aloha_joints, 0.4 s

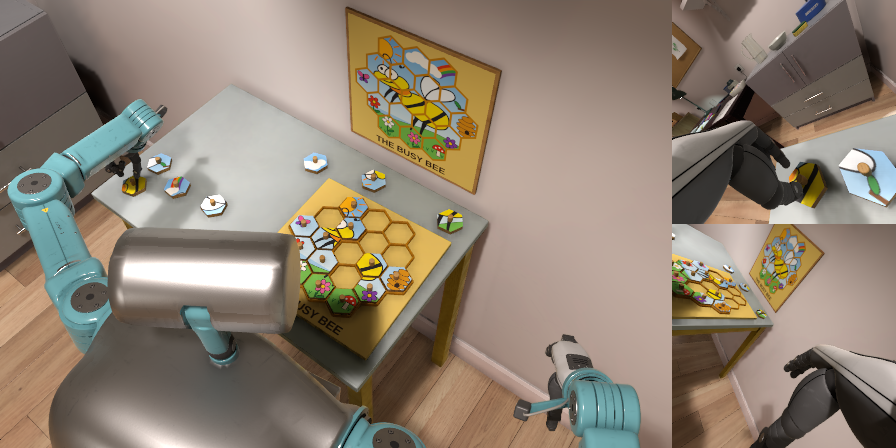R joints 76 119 -54 135 103 -50 7, 379 -403 192, 0 0 -100, 97 26 0, 96, tips 15 -12 123, 21 106 124, 4 106 125. L joints 97 69 -91 71 56 -96 114, 501 631 55, 0 0 -100, 35 -94 0, 13, tips 15 -27 124, 15 -67 125, 6 -43 74. Torso joints 169. Base. Camera -67 -317 1104, 50 32 -80, 48 -88 -5
[1.695, 1.199, -1.597, 1.245, 0.981, -1.677, 1.995, 0.13, 0.015, -0.027, 0.124, 0.015, -0.067, 0.125, 0.006, -0.043, 0.074, 1.330, 2.080, -0.941, 2.361, 1.795, -0.880, 0.118, 1.00, 0.015, -0.012, 0.123, 0.021, 0.106, 0.124, 0.004, 0.106, 0.125, 0.169, 0.000, 0.000, 0.000]

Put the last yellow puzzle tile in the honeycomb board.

[1.660, 1.187, -1.599, 1.223, 0.981, -1.640, 2.007, 0.09, 0.015, -0.030, 0.124, 0.015, -0.065, 0.125, 0.006, -0.043, 0.074, 1.330, 2.080, -0.941, 2.361, 1.795, -0.879, 0.118, 1.00, 0.015, -0.012, 0.123, 0.021, 0.106, 0.124, 0.004, 0.106, 0.125, 0.169, 0.000, 0.000, 0.000]
